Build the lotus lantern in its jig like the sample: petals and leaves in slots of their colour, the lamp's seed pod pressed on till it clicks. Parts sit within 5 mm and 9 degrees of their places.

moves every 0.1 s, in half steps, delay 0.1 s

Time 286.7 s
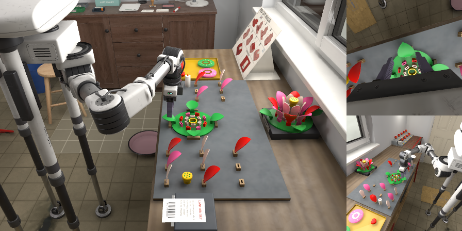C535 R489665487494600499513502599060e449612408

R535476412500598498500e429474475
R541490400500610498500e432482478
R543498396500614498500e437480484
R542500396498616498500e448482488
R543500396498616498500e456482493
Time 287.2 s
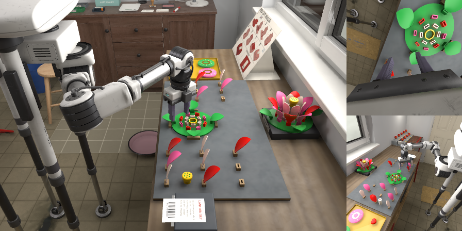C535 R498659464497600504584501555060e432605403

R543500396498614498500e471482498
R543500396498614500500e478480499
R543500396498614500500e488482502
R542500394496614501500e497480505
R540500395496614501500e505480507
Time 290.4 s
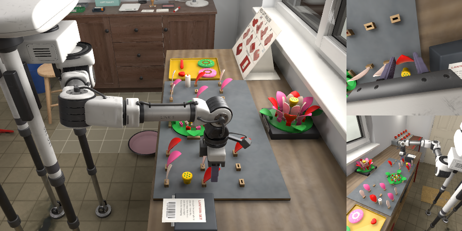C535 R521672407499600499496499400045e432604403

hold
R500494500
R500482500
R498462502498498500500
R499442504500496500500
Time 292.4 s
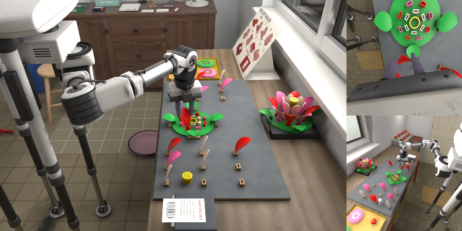C535 R502658470500600503596499529036e437602405

R464500605502408502500e574510533
R470500592502420502500e570510536
R477500572500438502500e560510531
R485506547500458502500e540508522
R492516524502480500500
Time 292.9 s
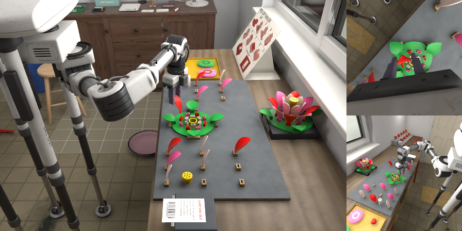C535 R493658494495600502551501586036e454605413

R497524507502494500500
R500528500
R500524500
hold
hold
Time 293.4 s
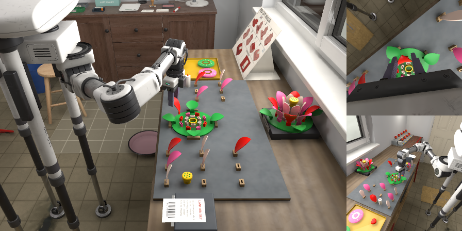C535 R492663497495600502542500591036e457609414

hold
R506502497498500502500
R509504495
R511504492498498502500
R509504495498498502500
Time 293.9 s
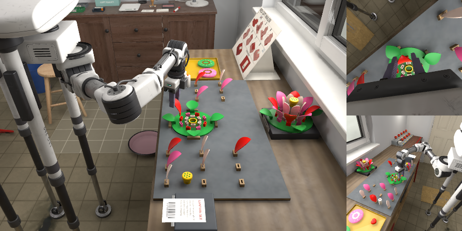C535 R493664497494600502542501591036e458609414

R506506497
R502510500
R500512500
R502512500
R502514500
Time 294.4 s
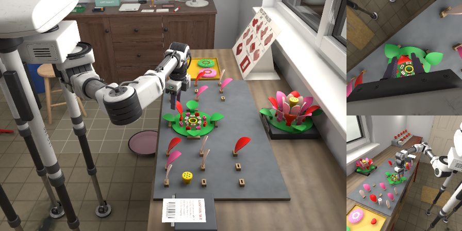C535 R494666496493600501542502591036e458610414

R502516500
R500514500
hold
hold
R500502498
hold
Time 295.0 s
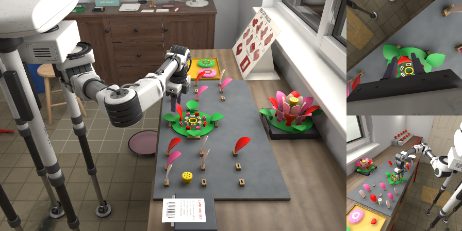C535 R495669496493600501542502591036e459612414

hold
R500502500500500500512
Re498492498
hold
hold
hold
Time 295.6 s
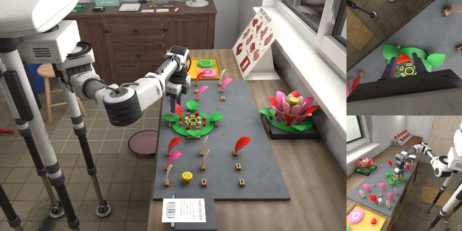C535 R495669496493600501542502591048e458611414

hold
R500492500
R500482500
R500464500500502500500
R500448498500504500500
R500446488500518500500
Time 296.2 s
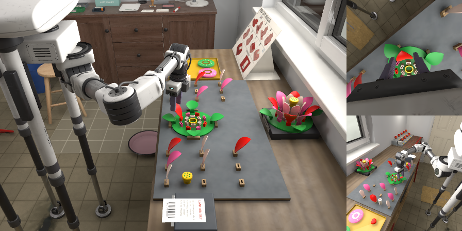C535 R495665496493600501542502591048e458610414

R500460474500540500500e467470485
R499478456500566500500e448470476
R499490441498590498500e432474468
R497498432498606498500e420474466
R498500425498612498500e416472471
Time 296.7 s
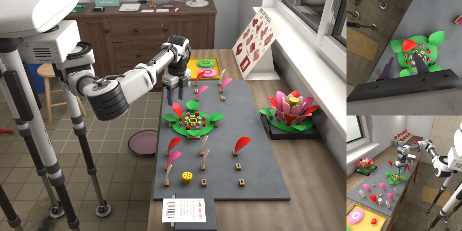C535 R495657487495600503577501564048e448603410

R498500423498614498500e417470476
R498500423498614500500e423468484
R498500423496614501500e430466491
R498500423496614501500e438482491
R498500423496614501500e446502488
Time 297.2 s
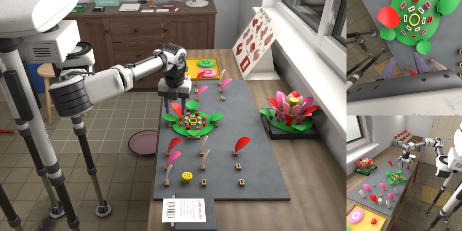C535 R494657468501600503595500469048e428595404

R496500422496614503500e448496492
R496500426498612502500e456504493
R495500430498604502500e465510493
R497508442498586502500
R497520458498562502500
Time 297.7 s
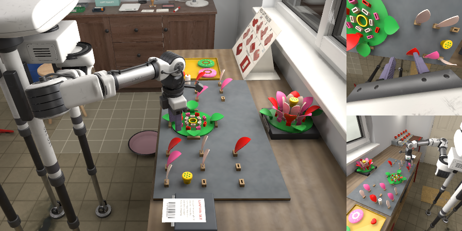C535 R493657449502600500526499404048e415596402

R499528478498536502500
R498530490498516500500
R500524498
hold
hold
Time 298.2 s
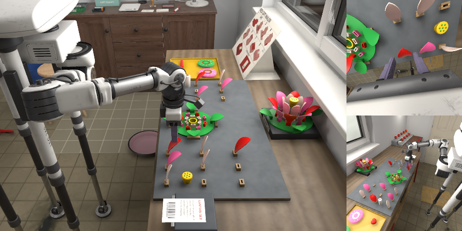C535 R493663443500600498495498400048e413597401

hold
R500508500500498502507
R502516498
R502530498502500502500e504510497
R502538500502500500500
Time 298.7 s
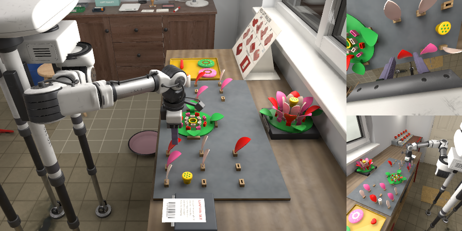C535 R493665443500600498496498400048e414598401

R500534500
R500524500
hold
hold
R500500500
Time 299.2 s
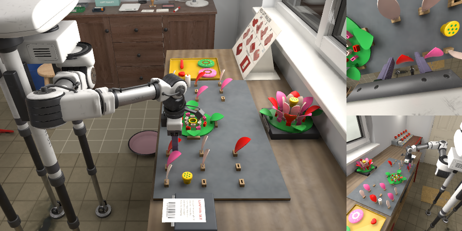C535 R493672443500600499496499400055e414601400

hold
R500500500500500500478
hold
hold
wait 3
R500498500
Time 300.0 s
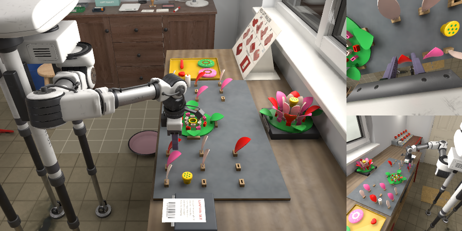C535 R493671443500600499496499400036e414601400

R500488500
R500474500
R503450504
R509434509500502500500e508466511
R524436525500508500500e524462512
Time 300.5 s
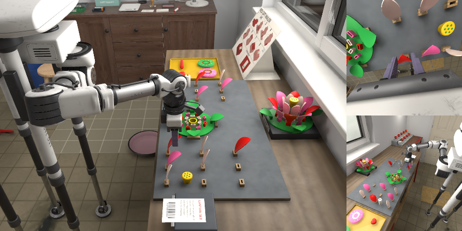C535 R493666443500600499496499400036e414599401

R541450540500512498500e549474515
R562472557499518496500e578508510
R574490571499522496500e599518515
R583500580501524496500e608504528
R586500582499526494500e603488541
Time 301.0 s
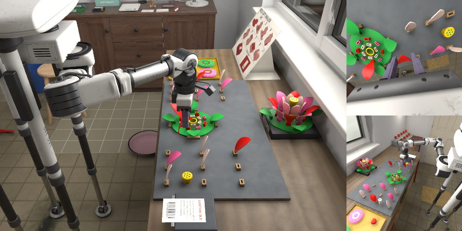C535 R505655454502600499484499401037e429596404

R585500580499526494500e601486549
R581500578499524494500e595488554
R569500568499520494500
R555502554499518494500
R537516533499512496500
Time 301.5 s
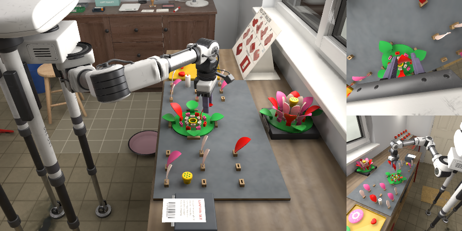C535 R526656474506600497463499407036e454593417

R521530517500506498500
R507536507
R502530502
R500518500
hold
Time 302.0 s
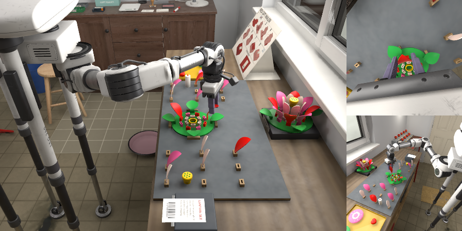C535 R531662479507600496458499409036e461596420

hold
hold
R496502501
R490506504
R490508504
R492508501e498496500
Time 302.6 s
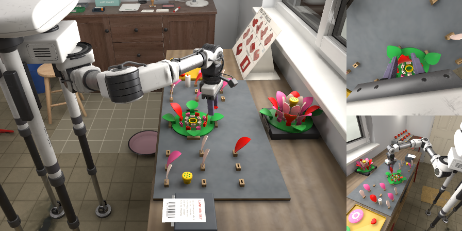C535 R530663480507600496458500409036e460597420

R496510501
R498510500
R498512500
R498512500
R498514500
